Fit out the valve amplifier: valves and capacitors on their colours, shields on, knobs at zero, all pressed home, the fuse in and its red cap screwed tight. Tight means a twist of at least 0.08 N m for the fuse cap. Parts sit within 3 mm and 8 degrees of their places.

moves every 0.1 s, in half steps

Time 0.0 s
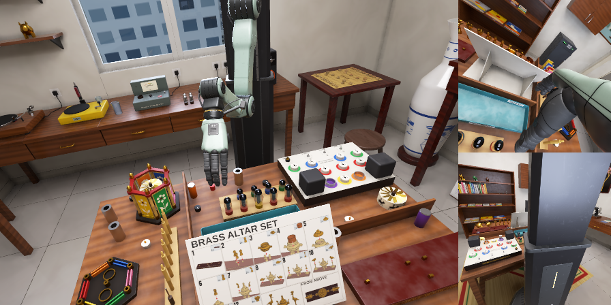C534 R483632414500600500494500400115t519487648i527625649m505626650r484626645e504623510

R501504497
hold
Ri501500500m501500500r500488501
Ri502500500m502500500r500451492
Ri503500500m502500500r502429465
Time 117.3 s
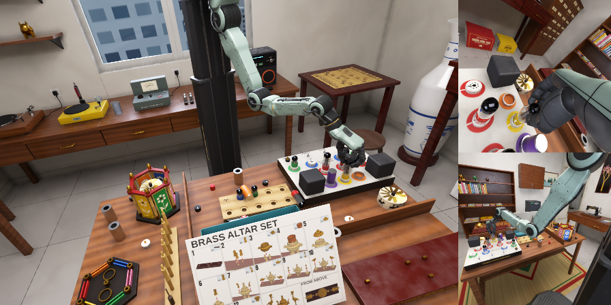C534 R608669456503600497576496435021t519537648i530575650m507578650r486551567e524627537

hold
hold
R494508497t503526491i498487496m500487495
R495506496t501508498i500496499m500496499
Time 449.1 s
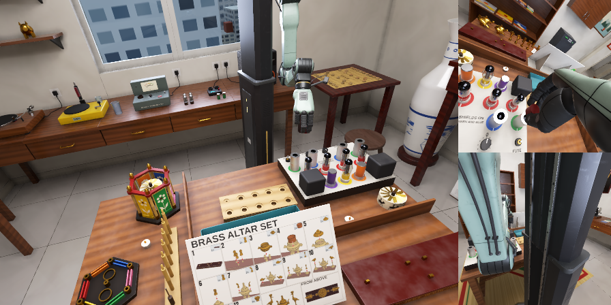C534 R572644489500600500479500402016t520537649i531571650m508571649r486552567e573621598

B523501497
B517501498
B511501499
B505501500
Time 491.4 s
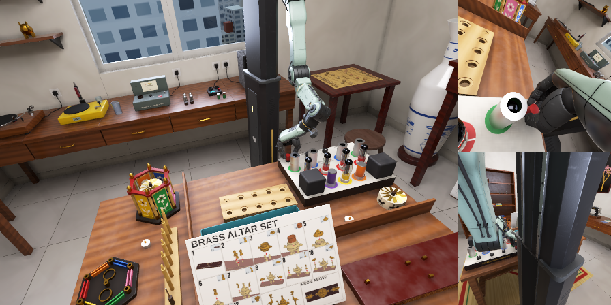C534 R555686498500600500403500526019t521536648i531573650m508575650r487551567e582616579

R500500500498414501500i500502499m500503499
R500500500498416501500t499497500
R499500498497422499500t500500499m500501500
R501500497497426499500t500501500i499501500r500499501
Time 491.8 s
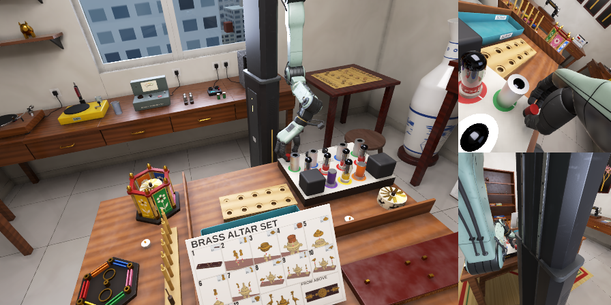C534 R555686498501600501407501464024t520534648i531575649m508578649r487551567e581621598

R500498500496434502500i499503500r500498506
R500498500496440502500t500500501i500503501r500497508
R499500498497444499500r500498509
R499498498497460499500i500501501r500499506
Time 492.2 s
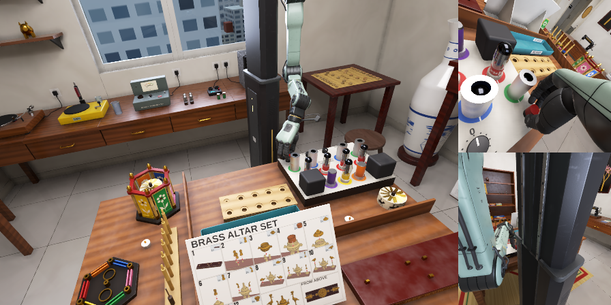C534 R555686498500600500433500425025t520534649i531578650m508578650r487548575e581622608

R500498500498482501500t499500500r500500504
hold
hold
R500500500500504500500t500502500i500497500m500497500r500500501
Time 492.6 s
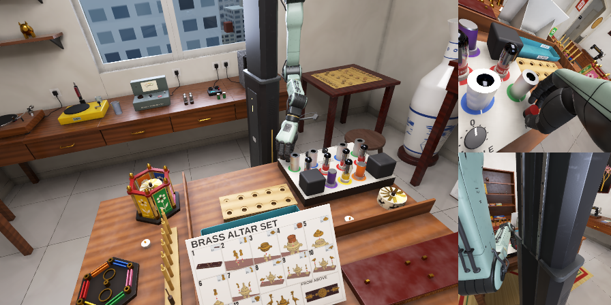C534 R555686498500600500440499420025t519534649i531578650m508578650r487548579e581622610

R500500500500506500500t500505500i500494500m500495500
R499500498500506500500m500495500
R499500498500510500500t500499500i500494500m500494500
R500500500500530500500t500499500i500494500m500494500
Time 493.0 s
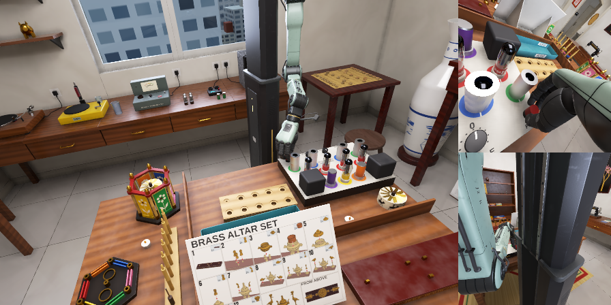C534 R555686498500600500435499424019t519536649i531573650m508574650r487548580e581622609

R500500500500548500500t500503499i500499499m500499499
R500502500500556500500t501512497i499497498m500497497r500500499
R501502502502564499500t502519495i498494497m499493496r500500496
R501500502502570499500t503523493i498491497m499490496
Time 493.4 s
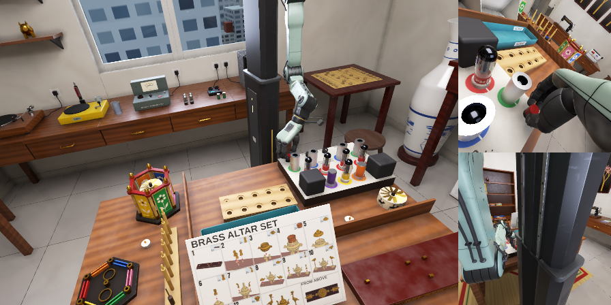C534 R555686498500600499409500457017t519537648i531572650m508573650r487548578e581621601

R500500500502576499500i498490497r500500496
R500500500502580499500t502520494r500500497
R501500502502584499500r500500497
R501500502502586499500r500500497
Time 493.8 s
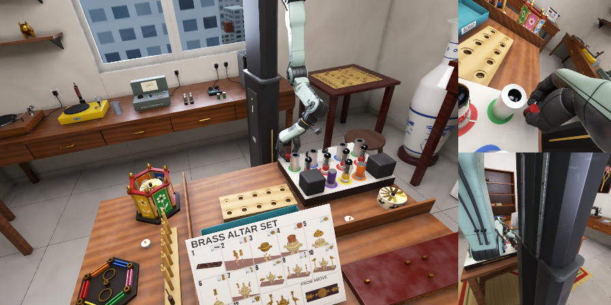C534 R555686498500600499402500518015t520539648i531572650m508573650r487548574e582617582

R501498502502582499500t501519494i498489496r500501497
R501498502502554499500
R501498502502520499500t500519494r500501497
hold
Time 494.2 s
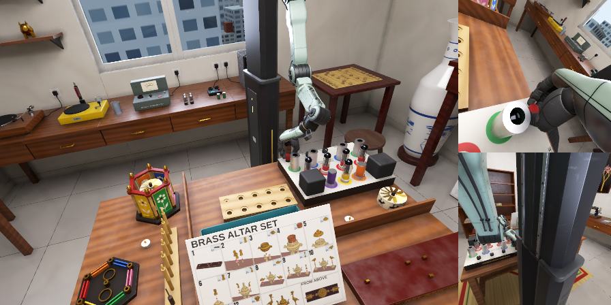C534 R555686498500600500417500556015t521539649i531572650m508573650r487549571e582612569

hold
R501498502500500500500t499519494r500501498
hold
hold
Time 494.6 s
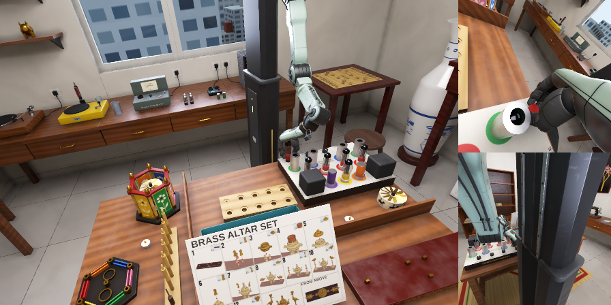C534 R555686498500600500418500557015t521538649i531572650m508572650r487550568e582611568

Rr500502499
Rt499514496i499492498m500493497r500501500
R501498502500494500500t500504499i500498499m500498499
R502498504500492500500t500499500i500501500m500501500r500499501
R501500502499490498500
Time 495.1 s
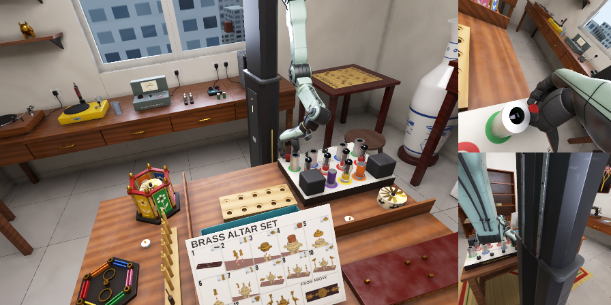C534 R555686498500600500416500555017t521537649i531573650m508573650r487551568e582612569

R501500502499482498500t499499500i499501500m500501500r500499500
R500500500500454500500m500501500
R500500500498426501500t499497500i499503500m500504500
R502498499498414501500t500496500i500504500m500504500
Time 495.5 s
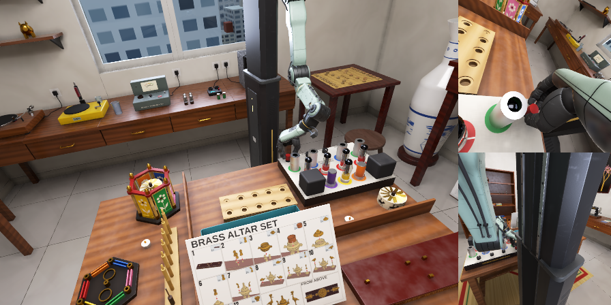C534 R555686498501600500403500525020t521536649i531575650m508575650r487550568e582616579

R499498498498412501500t500497500m500504500
R499500498498414501500t500499500r500499503
R499498498498420501500t499501500m500501500r500499506
R499498498496426500500r500499506
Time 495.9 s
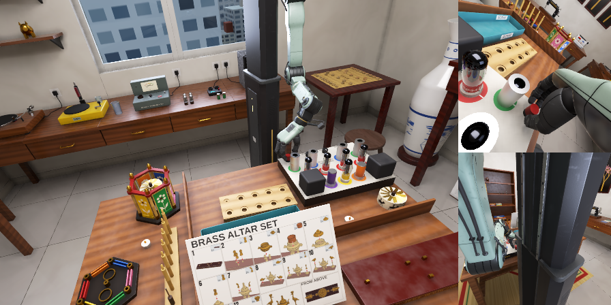C534 R555686498500600501407501463027t520533649i531578650m508579650r487549570e581621598

R500498500496434500500r500499507
R500496500496440502500r500499506
R499496498496442502500
R499496498498460501500r500500503
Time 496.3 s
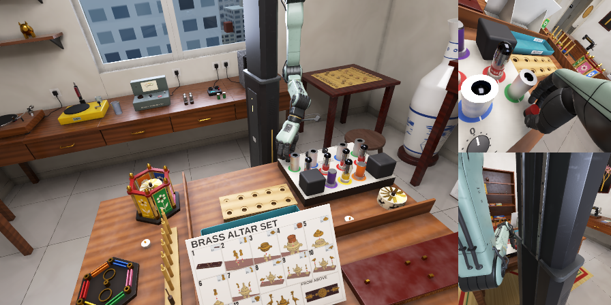C534 R555686498500600500434500425026t520534649i531578650m508579650r487548578e581622608

R500498500498484501500
hold
hold
R500498500500502500500t500501500i500498500m500499500
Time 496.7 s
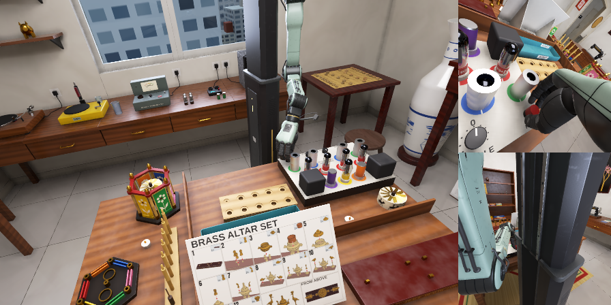C534 R555686498500600500439500420026t520534649i531578650m508579650r487548580e581622610

R500498500500506500500t500505500i500495500m500495500
R499500498500508500500t500506500i500494500m500494500
R499500498500510500500i500494500m500494500
R500500500500528500500t500500499i500494500m500494500
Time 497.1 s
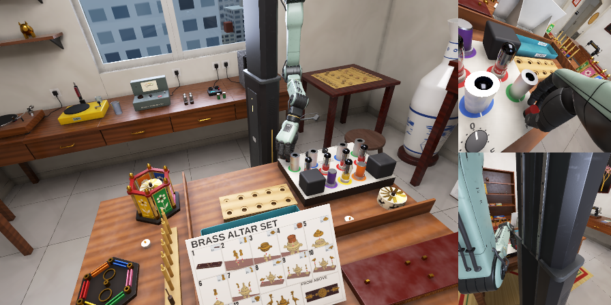C534 R555686498500600500435500424019t519536649i531573650m508574651r487548580e581622609

R500500500500548500500t500500499i500493499m500499499
R500502500500556500500t501508498i499497499m500497498
R501502502500562500500t501517496i499495497m500494496r500500497
R501500502502570499500t502523494i498493497m499489496r500500496
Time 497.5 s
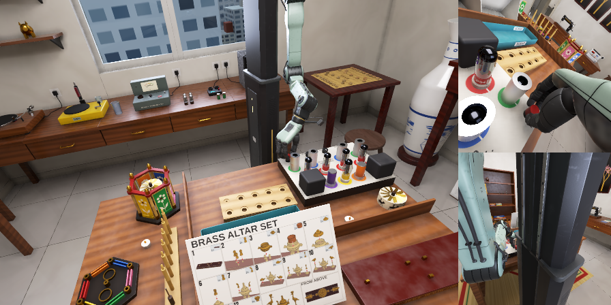C534 R555686497500600499410500457016t520538649i531571650m508574650r487548579e581621601

R499500503502576499500t502522493i498490496m499488495
R499500503502580499500r500500496
R499500503502584499500
R499500503502586499500r500500497
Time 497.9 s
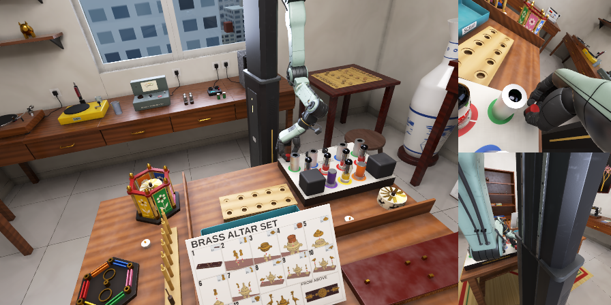C534 R555686497500600499402501518014t521539649i531571650m508574650r487548574e582617582

R502498504502584499500r500501497
R502498504503556501500
Rt500520493r500501497
hold
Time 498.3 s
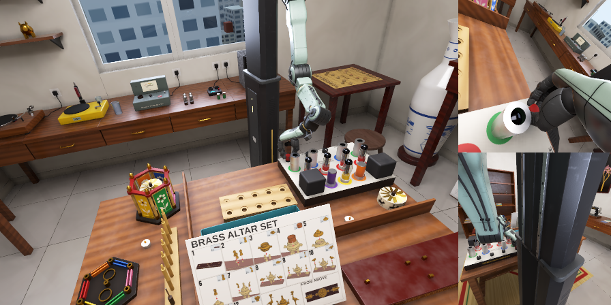C534 R555686497499600500417499556014t521539649i531571650m508574650r487549571e582611568

Rr500501497
R501498502500500500500
hold
Rt500520494r499502499
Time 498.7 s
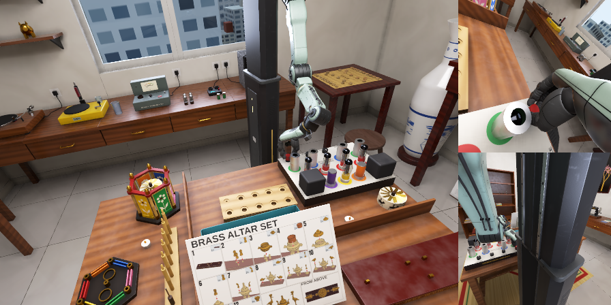C534 R555686497499600500418499557014t520539649i531571650m508574650r487550568e582611568

hold
R501498502500500500500
hold
R501500502
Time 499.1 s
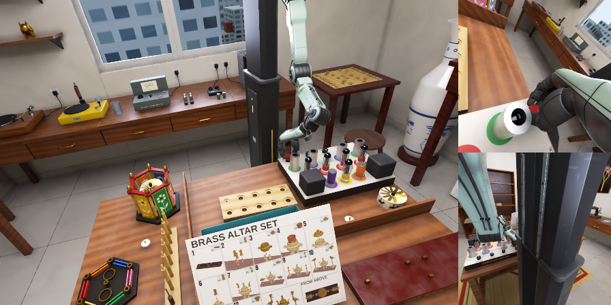C534 R555686497499600500418499557014t520539649i531571650m508574650r486552567e582611567

hold
hold
R502498504499494498500t500511497i499494499m500493498
R503498505499490498500t500501500i500499500m500499500
R503498505499490498500t500499500i500501500m500501500
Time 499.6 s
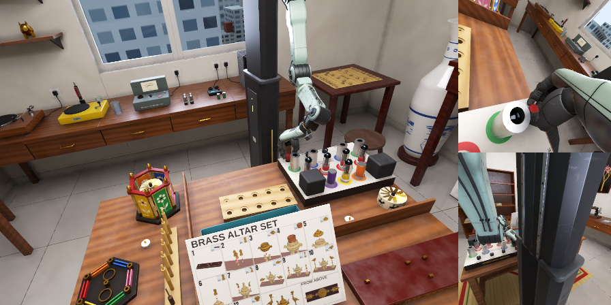C534 R555686498499600500416500554016t521538649i532572651m508574651r486552567e582612569

R502500504499486498500
R503500501500458500500t498500499i499500499m500501499
R503502501500426500500t498500499i499500499m500502499
R500500500500414500500t498496499i500503499m500505500
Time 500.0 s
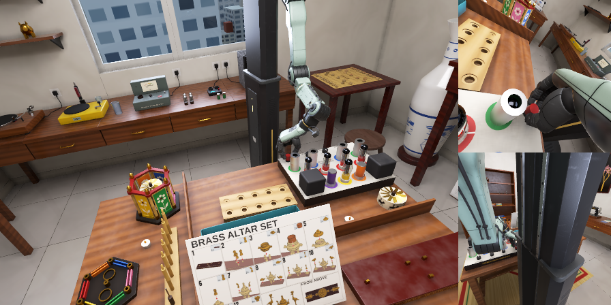C534 R555686498500600501402500519019t520537649i531574650m508576650r486552567e583616579

R500498500498412501500t499496500i500505499r500498505
R499498498497414499500t500497500i499506500m500502500r500499506
R499498498497420499500i499503501r500499506
R501498497496426502500r501499506
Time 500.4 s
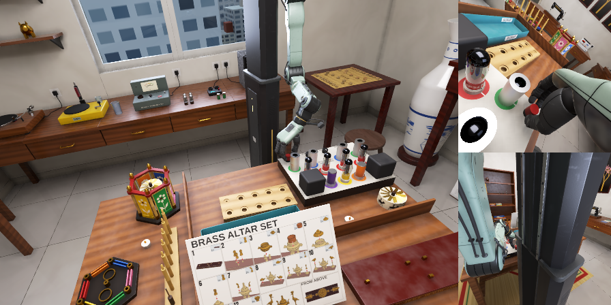C534 R555686498501600501409501458027t520533648i530580650m508579650r486551573e581621598

R499498498496432502500i500499500r501499505
R500496500496438500500r501498505
R500496500496442500500
R499496498496458502500r500499502
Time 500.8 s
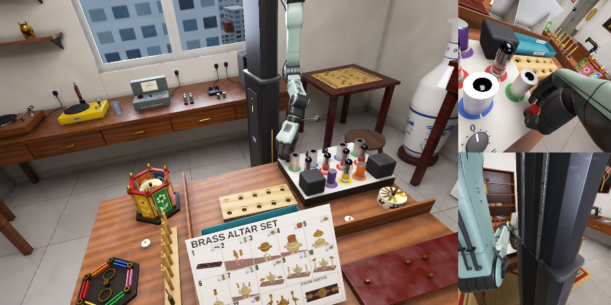C534 R555686498500600500436500423027t520533648i531579650m508579650r487549579e581622608

R499496498498480501500
hold
hold
hold
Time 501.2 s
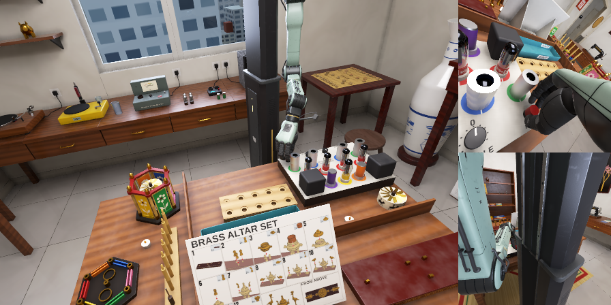C534 R555686498500600500440500420027t520533648i531579650m508579650r487548580e581622610

R500500500498504501500t500503500i500497500m500496500
R500500500500506500500t500504500i500496500m500495500
R500500500500506500500i500496500
R500500500500510500500t499504500i500495500m500495500
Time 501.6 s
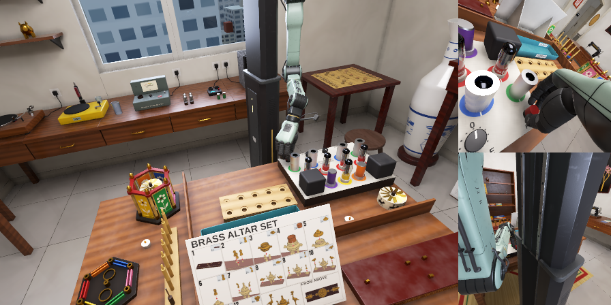C534 R555686498500600499436500423020t520536649i531575650m508575650r487548580e581622609

R500500500500530500500t499499500i500495500m500495500
R500500500500548500500t500498500i500495500m501500500
R500500500500556500500i500495500m500500499
R500500500502562499500t501506499i500498499m500496498
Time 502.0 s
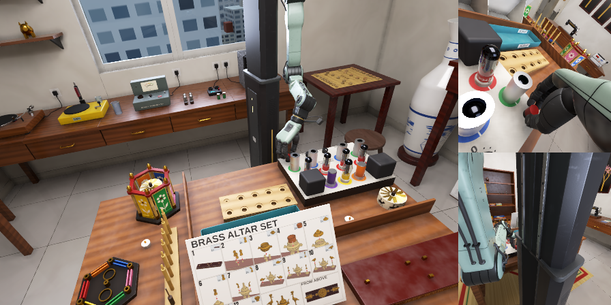C534 R555686497500600499413500451019t519535649i531570650m508575650r487548580e581622604

R501500502502570499500t501514497i499496498m499491497r500500497
R501500502503576501500t502521494i498493497m499488496r500500496
R499500503503580501500t502520494i498491497m499488495
R499500503502584499500t502514496i498493498m500490496r500500497
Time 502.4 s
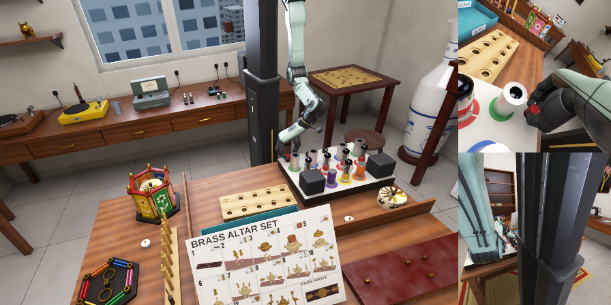C534 R555686497500600499400500509014t518538648i531569649m508574650r487549576e582619587

R500500504502586499500r500500497
R501500506502584499500t504517495i498493497m499488495r500500497
R502498508502556499500t505518494i498493497m499485494r500500497
R505498509502522499500r500501497
